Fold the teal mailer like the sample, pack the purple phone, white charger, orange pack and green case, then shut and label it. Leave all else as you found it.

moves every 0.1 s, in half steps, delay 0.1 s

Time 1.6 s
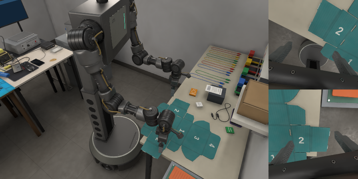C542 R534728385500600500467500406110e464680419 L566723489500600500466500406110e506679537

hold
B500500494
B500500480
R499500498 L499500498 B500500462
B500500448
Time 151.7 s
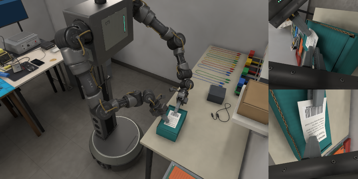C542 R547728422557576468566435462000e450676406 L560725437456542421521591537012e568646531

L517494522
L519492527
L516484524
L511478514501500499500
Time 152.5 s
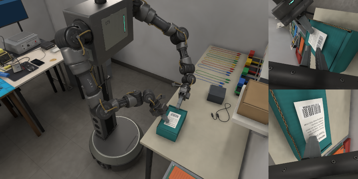C542 R547728422557576468566435462000e450676405 L563718440457547423524588541013e574638536

L457512418521500490500
L457520421520498489500
L463528430518500490500
L471534447514500491500
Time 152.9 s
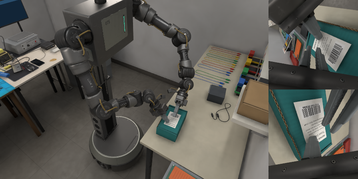C542 R547728422557576468566435462000e450676406 L554720423461561431530579553013e572634518

L484532468507500496500
L497526489
L507514507
L511504520
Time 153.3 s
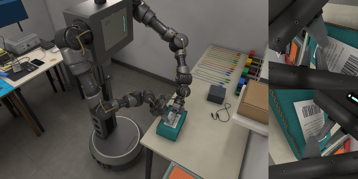C542 R547728422557576468566435462000e450676406 L550727416463567435533574558013e566637508

L522504535
L532504548
L534504556
L537504559
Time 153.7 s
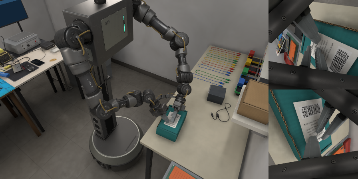C542 R547728422557576468566435462000e450676406 L554727422463566435533575558012e569637513

L533506555
L530506549
L524504538e513488524
R497512500 L520502528
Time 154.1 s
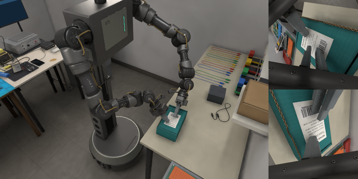C542 R547728422557576468566435462000e450676406 L560727433463566435533575557012e573635522

R497502500 L516494521
R497492500 L513484518
R499480499 L511472520
R500472500 L510468521
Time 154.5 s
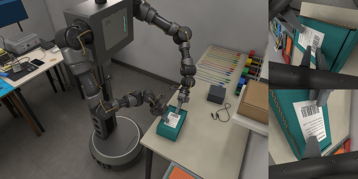C542 R547728422556577468567436462000e450676405 L563725438463567435533574558013e575632527

R499480501 L506478514
hold
hold
L501502499
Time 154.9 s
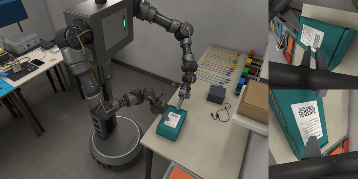C542 R547724422556577468567436462000e451675404 L564721441463567435533574558013e578628530

hold
hold
R494472497500500500540 L499488533500488500537
R487446490500500500540 L501474565501476501500
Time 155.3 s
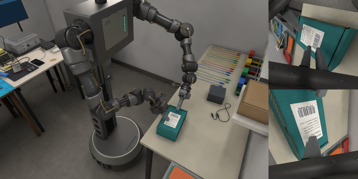C542 R547724422556577468567436462000e451675404 L565721441463567435533574558013e578629530

R461446465500498500540 L502464592499466501500
R432458444500500500538 L501462599499460499500e504478630
R419464431 L498468585500466500500
R422468431 L498476557500476500500
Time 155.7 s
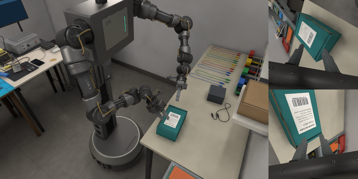C542 R539714415556577469567436462040e446671391 L565715459480567429518574564050e580624554

R440478444 L500490525500488500500
R461486462 L500500508
R481496482
hold
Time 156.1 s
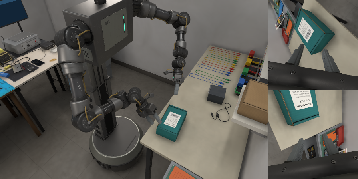C542 R525708404556577469567436462049e434667380 L565711466488567427511574566050e579623564

hold
hold
hold
R500500500
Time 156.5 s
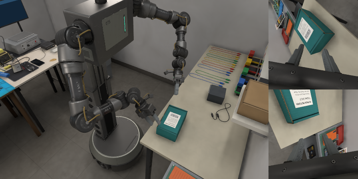C542 R525708403556577469567436462049e432667380 L565711467488567427511574566050e579623564

hold
hold
hold
hold
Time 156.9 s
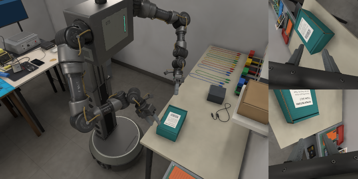C542 R525708403556577469567436462049e433666379 L565711466488567427511574566050e579623564

hold
hold
hold
hold
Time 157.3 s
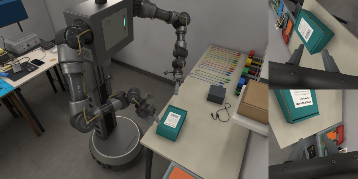C542 R525708403556577469567436462049e433666379 L565711466488567427511574566050e579623564

hold
hold
hold
hold
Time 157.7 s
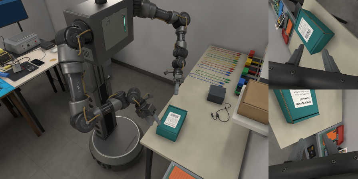C542 R525708403556577469567436462049e433666379 L565711466488567427511574566050e579623564

done
